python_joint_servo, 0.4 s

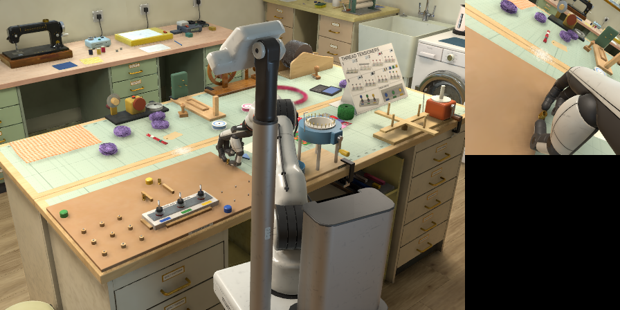R joints 20 51 65 27 48 -69, 823 -151 12, -3 12 -99, 97 23 0, 10, tips 24 44 155, 25 90 157, 9 61 105, -14 57 94, -30 55 85. Torso joints 516. Base. Camera -973 645 1042, 81 -37 -45, -41 -91 0
arm.servo_j([0.348, 0.896, 1.134, 0.463, 0.841, -1.196])
arm.gripper.move(0.010)
arm.move_thumb(0.024, 0.044, 0.155)
arm.move_index(0.025, 0.090, 0.157)
arm.move_middle(0.009, 0.061, 0.105)
arm.move_ring(-0.014, 0.057, 0.094)
arm.move_little(-0.030, 0.055, 0.085)
torso.move(0.516)
base.move(0.000, 0.000, 0.000)

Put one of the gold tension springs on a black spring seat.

arm.servo_j([0.349, 0.896, 1.134, 0.464, 0.840, -1.197])
arm.gripper.move(0.002)
arm.move_thumb(0.025, 0.049, 0.155)
arm.move_index(0.026, 0.084, 0.157)
arm.move_ring(-0.014, 0.058, 0.094)
arm.move_little(-0.029, 0.055, 0.085)
